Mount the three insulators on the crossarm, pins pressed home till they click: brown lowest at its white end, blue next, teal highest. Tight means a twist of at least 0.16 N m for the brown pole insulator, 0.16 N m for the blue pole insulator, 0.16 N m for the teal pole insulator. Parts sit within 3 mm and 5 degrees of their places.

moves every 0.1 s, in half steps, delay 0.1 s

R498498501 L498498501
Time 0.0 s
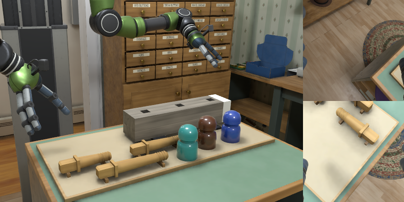C519 R438573441554581478472493404126t500425646i512574647m488574647e358524510 L568563575567571477473495404126t500575645i512426647m488426647e458525566

B500496502
B501486505
B501471511
B502457516
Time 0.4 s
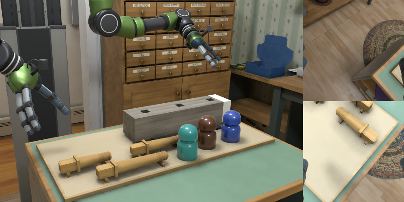C519 R437573440554582479473492404126t500425646i512574647m488574647e356524509 L566564576567571478474495404126t500575645i512426647m488426647e456525566

B502446520
B503439523
B503436524
B504437524
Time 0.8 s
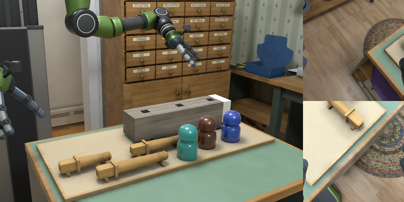C519 R421573433555581482479493403126t500425646i512574647m488574647e340524499 L542563576568571482479495402126t500575645i512426647m488426647e437525560

B503443522
B503451519
B502463514
B501477508
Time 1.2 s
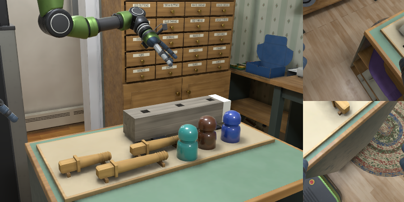C519 R409573426556581486485493401126t500425646i512574647m488574647e323524486 L520563576570571486485495401126t500575645i512426647m488426647e416525554

hold
hold
hold
hold
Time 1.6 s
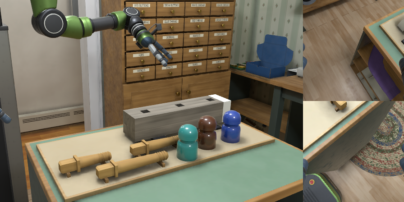C519 R407573425556581486486493401126t500425646i512574647m488574647e318524482 L517563576569571487486495401126t500575645i512426647m488426647e411525552

hold
hold
hold
hold
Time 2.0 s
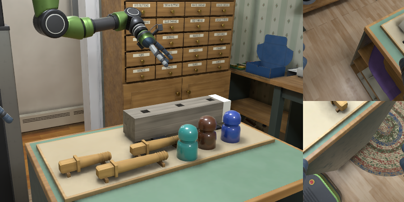C519 R407573425556581486486493401126t500425646i512574647m488574647e318524482 L518563576569571487486495401126t500575645i512426647m488426647e410525552

hold
hold
hold
hold
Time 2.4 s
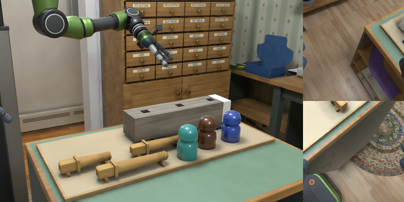C519 R407573425556582486486493401126t500425646i512574647m488574647e318524482 L518563576569571487486495401126t500575645i512426647m488426647e410525552

hold
hold
R498506501e500506500 L496504501e500506500
R498520501e500522500 L498520501e500522500
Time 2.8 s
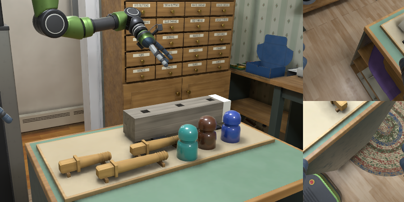C519 R407573425556582486486493401126t500425646i512574647m488574647e318524482 L518563576569571487486495401126t500575645i512426647m488426647e411525552

R498540501e500540500 L498540501e500540500
R498554501e500552500 L498554501e500552500
R498558501e500558500 L498558501e500558500
R498552501e500556500 L498550501e500556500
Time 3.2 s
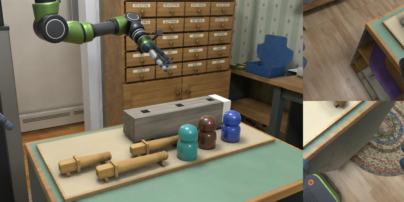C519 R407579425556582486486493401126t500425646i512574647m488574647e318528482 L518569576569571487486495401126t500575645i512426647m488426647e411529552

R498534501e500540500 L498534501e500540500
hold
hold
hold
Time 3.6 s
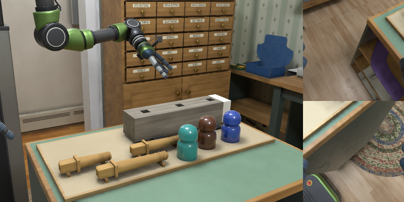C519 R407585425556581486486493401126t500425646i512574647m488574647e318535482 L518575576569571487486495401126t500575645i512426647m488426647e411536552

hold
hold
L500498471497498510500t500497500i500503500m500503500
L504498439494496521500t500489500i500511500m500511500
L508494390491492537500t500488500i500512500m500512500
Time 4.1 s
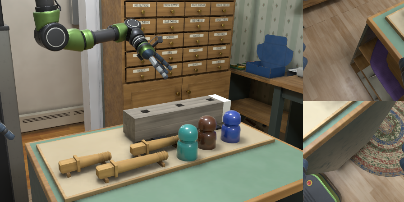C519 R407585425556582486486493401126t500425646i512574647m488574647e318535482 L518575574568572487487494401126t500573646i512428647m488428647e411536552

L511490351490490549500t500489500i500511500m500511500
L511482324489488559500t500489500i500511500m500511500
L508476312489486564500t500489500i500511500m500511500
L503470309491484564500t500489500i500511500m500511500
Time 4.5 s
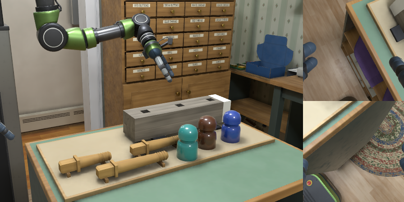C519 R407585425556582486486493401126t500425646i512574647m488574647e318535482 L519574552548586486495487401099t500559646i512443647m488443647e411536550

L499466308493482565500t500489500i500511500m500511500
L495466307494480563500t500489500i500511500m500511500
L491468305494478561500t500489500i500511500m500511500
L489470305495476559500t500489500i500512500m500512500
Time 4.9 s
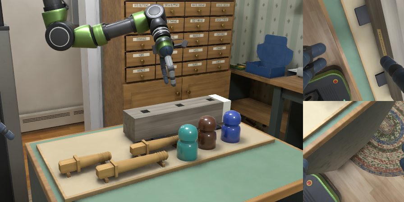C519 R407585425556582486486493401126t500425646i512574647m488574647e318535482 L519570523518597486509485402073t500545646i512456647m488456647e421535548

L485474306498474556500t500497500i500502500m500502500
L480482306499474554500t500486497i500511498m500511498
L476492307497472551500t500498500i500501500m500501500
L472506308497470551500t500485497i500512498m500512498
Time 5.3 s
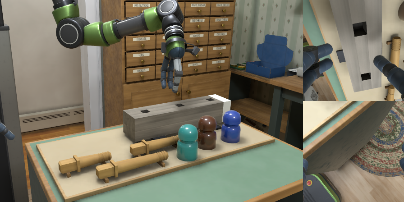C519 R407585425556582486486493401126t500425646i512574647m488574647e318535482 L517567494490599486526489404052t500534645i512465646m488465646e434532541

L469520316496468549500t500502501i500500501m500500501
L470530341498470541500
L472532377499476533500i500497501m500497501
L481524423498484520500
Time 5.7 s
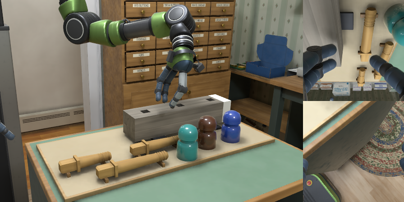C519 R407585425556582486486493401126t500425646i512574647m488574647e318535483 L512570466468593482543498410048t500533645i512468647m488468647e444527530

hold
L494504486
hold
hold
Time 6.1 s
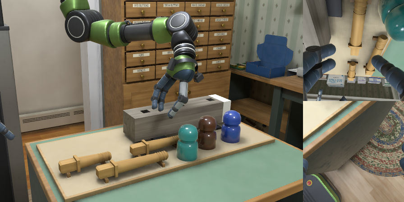C519 R407585425556582486486493401126t500425646i512574647m488574647e318535483 L510573459463591480548500412050t500534646i512467647m488467647e446524526

hold
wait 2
L495498503
L495496503
hold
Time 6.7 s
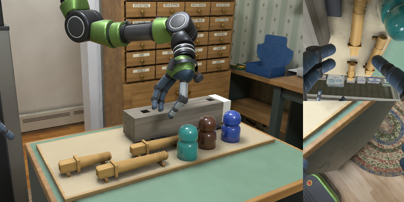C519 R407585425556582486486493401126t500425646i512574647m488574647e318535483 L510573459463591480548500412050t500534646i512467647m488467647e446524526

hold
hold
L493522496t500496500i500504500m500504500
L486546492t500496499i500503499m500503499
L481566486t500488497i500509498m500509498
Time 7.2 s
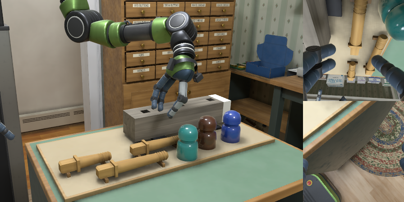C519 R407585425556582486486493401126t500425646i512574647m488574647e318535483 L510573459463591480548500412049t500534646i512468647m488468647e446525526

L479572485t500497500i500502500m500502500
L478570483t500489498i500509499m500509499
L477564485t500503502i500499501m500499501
L479556487501498498500t500503501
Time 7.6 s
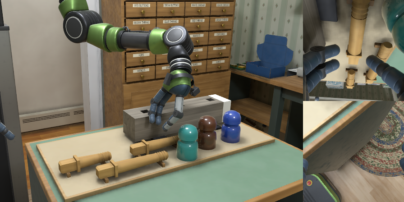C519 R407585425556582486486493401126t500425646i512574647m488574647e318535483 L508584457462591480548500412035t500526644i512474646m488474646e445525525

L480550490t500499502i500502501m500502501
L479546492t500490500i500511500m500511500
L479542492t500494498i500505499m500505499
L483530493t500497500i500502500m500502500
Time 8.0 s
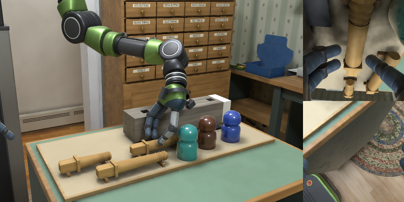C519 R407585425556582486486493401126t500425646i512574647m488574647e318535483 L505592455463591480548500412030t500523646i512477647m488477647e444525525

Lt500498500i500501500m500501500
Lt500488497i500510498m500509498
Lt500479491i500517494m500517494
Lt500477489i500518493m500519493
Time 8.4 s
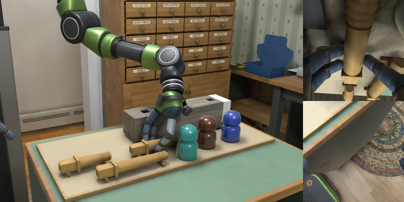C519 R407585425556582486486493401126t500425646i512574647m488574647e318535483 L503596454463591480548500412023t500520646i512481646m488480647e443525524

Lt500475488i500519493m500520492
L498494501t500482493i500514495m500517494
L498476501t500484494i500513495m500515495
L499450502499502498500
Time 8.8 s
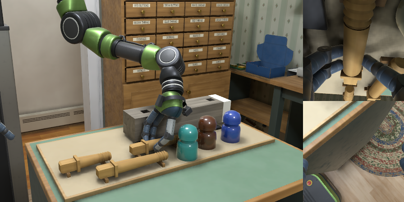C519 R407585425556582486486493401126t500425646i512574647m488574647e318535483 L503596454463591480548500412021t500519644i512481646m488480646e443525524

L502416509497508491500
L504392520494516479500
L509378538489530459500
L517376555486542444500t500481492i500515494m500517493
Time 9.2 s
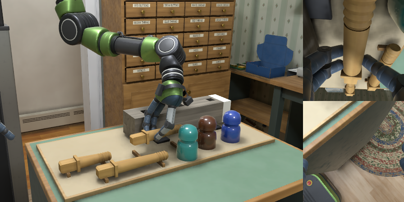C519 R407585425556582486486493401126t500425646i512574647m488574647e318535483 L504587454466592480546497411021t500519645i512481646m488480646e441527526

L520380566483552430500t500479491i500517493m500519492
L523386571482556426500t500477489i500519492m500521491
L524396574482558421500m500521492
L524410574482558421500i500519493
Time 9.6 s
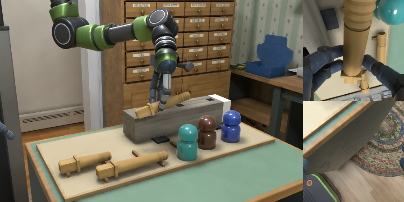C519 R407585425556581486486493401126t500425646i512574647m488574647e318535483 L508569463492597477519479404021t500519644i512482646m488480646e433531533

L524428574482560421500t500477490
L524446574482558421500
L526466574482558421500
L526484574482558421500
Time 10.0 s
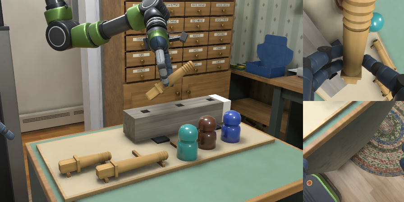C519 R407585425556581486486493401126t500425646i512574647m488574647e318535482 L512556474523591465478470407020t500518644i512481646m488480646e425534540

L528504575482558421500
L528520575482560421500
L530530576480560421500
L530534574481558423500t500480491i500517493m500520492
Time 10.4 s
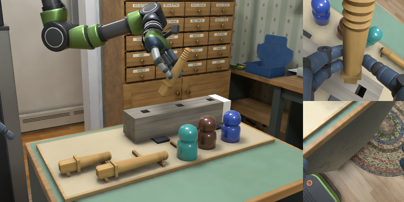C519 R407585425556581486486493401126t500425646i512574647m488574647e318535482 L517555485543572446440478423020t500518644i512481646m488480646e420535545

L523528561482548434500t500479491i500518493m500521492
L517520547486536450500t500480492i500517493m500520492
L508510528493522469500t500485494i500513495m500516494
L504504516
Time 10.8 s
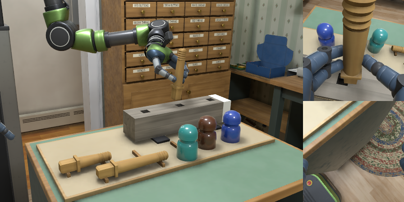C519 R407585425556582486486493401126t500425646i512574647m488574647e318535482 L522560495548549427417498444021t500518644i512481646m488480646e423535547

hold
hold
L498498501
hold
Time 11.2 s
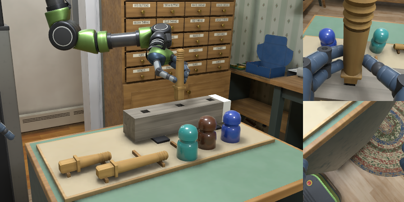C519 R407585425556582486486493401126t500425646i512574647m488574647e318535482 L523561496548545424415503448021t500519644i512482646m488480646e425535548

hold
L498502499
L501506498
L501510498498502499500
L502512499
L502512501498502501500
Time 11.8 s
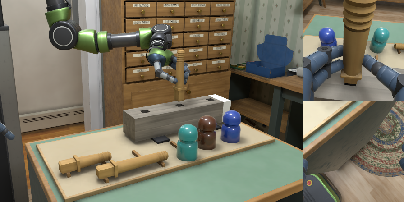C519 R407585425556582486486493401126t500425646i512574647m488574647e318535482 L523562496548545424415503448021t500519644i512482646m488480646e425535548

L502512501
L500512500t500483494i500514495m500517493
L498512499t500481492i500516494m500519492
L496512499t500479491i500518493m500521491
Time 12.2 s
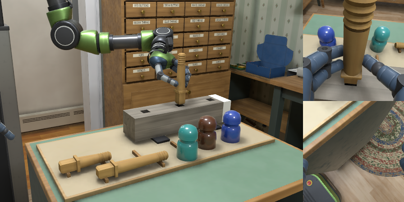C519 R407585425556582486486493401126t500425646i512574647m488574647e318535482 L524564496547544423414502449021t500519644i512482646m488480646e426534548

L496512501t500477490i500519493m500522491
L496512501
L498512501
L498508501
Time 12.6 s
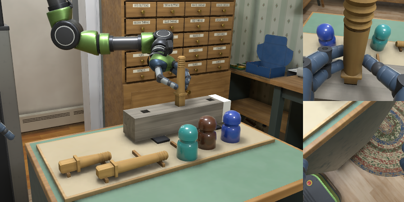C519 R407585425556582486486493401126t500425646i512574647m488574647e318535482 L524566496547544423414502449021t500519644i512482646m488481646e427534548

hold
hold
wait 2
L498502501
L498508501
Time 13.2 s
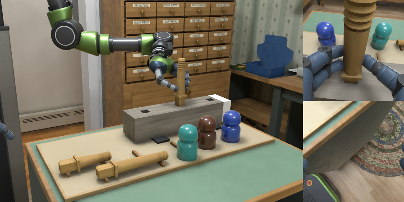C519 R407585425556582486486493401126t500425646i512574647m488574647e318535482 L524567496547544423414502449021t500519644i512482646m488481646e427534548

L498512501
L498512501
L498514501
L498516501
